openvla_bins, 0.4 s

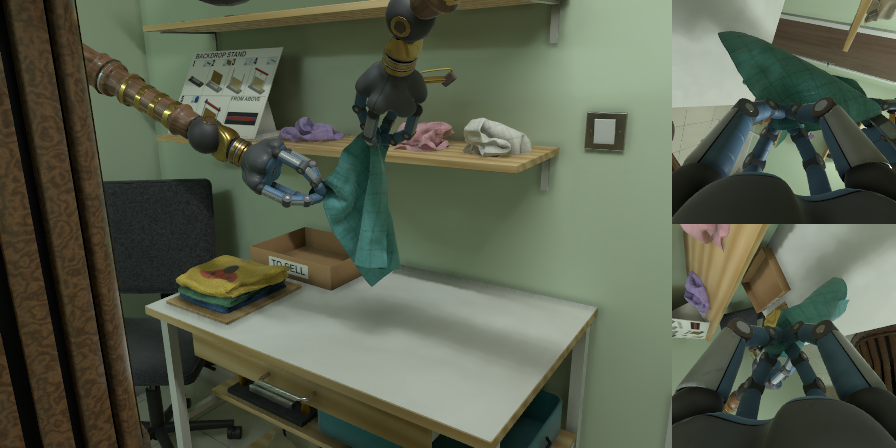R 87 -176 1157, -12 57 81, -54 65 -53, 3, tips 0 -13 174, 10 -2 172, -1 10 172, -10 0 173. L -36 -65 1221, 88 46 -13, 45 -70 55, 2, tips 0 11 176, 9 1 174, -1 -10 175, -11 -1 175. Base. Camera 617, -4 -96 -28

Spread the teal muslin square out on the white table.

135 152 121 122 125 124 0 128 128 128 128 128 128 128 128 128 128 128 128 114 120 140 161 113 150 0 128 128 128 128 128 128 128 129 128 128 128 128 128 128 128
